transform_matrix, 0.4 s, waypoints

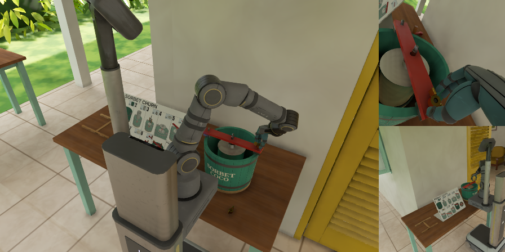R 357 -192 977, -12 13 -98, 82 58 -3, 28, tips 12 18 104, 18 59 105, 3 59 105. Base. Camera -545 -388 1700, 69 42 -59, 52 -86 1
matrix: -0.566 0.815 -0.125 0.357 0.806 0.579 0.127 -0.192 0.176 -0.028 -0.984 0.977; gripper: 0.028; thumb: 0.012 0.018 0.104; index: 0.018 0.059 0.105; middle: 0.003 0.059 0.105
base: 0.000 0.000 0.000

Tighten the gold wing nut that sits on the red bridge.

matrix: -0.582 0.813 0.000 0.358 0.813 0.582 0.003 -0.178 0.002 0.001 -1.000 0.979; gripper: 0.046; thumb: 0.012 0.010 0.104; index: 0.018 0.069 0.105; middle: 0.003 0.068 0.105
base: 0.000 -0.001 0.000
